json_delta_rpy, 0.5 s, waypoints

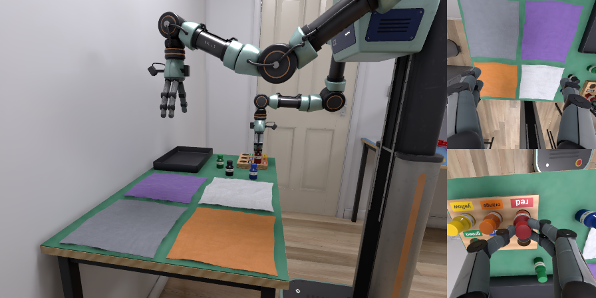R 366 -331 94, 0 0 -100, 1 100 0, 17, tips 0 -17 145, 12 17 146, -12 18 146. L 613 125 315, 0 0 -100, 0 -100 0, 126, tips 0 75 145, 12 -74 147, -12 -74 147. Base. Camera 341 850 386, 16 -96 -24, -98 -17 2

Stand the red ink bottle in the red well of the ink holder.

{"right": {"position": {"x": -0.1, "y": 0.7, "z": -11.6}, "grip": 0.02, "thumb": {"thumb_x": 0.0, "thumb_y": 13.0, "thumb_z": -5.1}, "index": {"index_x": 0.0, "index_y": -9.6, "index_z": -3.6}, "middle": {"middle_x": 0.0, "middle_y": -10.7, "middle_z": -3.8}}, "left": {"position": {"x": -0.1, "y": 0.2, "z": 0.1}, "rotation": {"roll": 0.0, "pitch": -0.1, "yaw": 0.0}}}
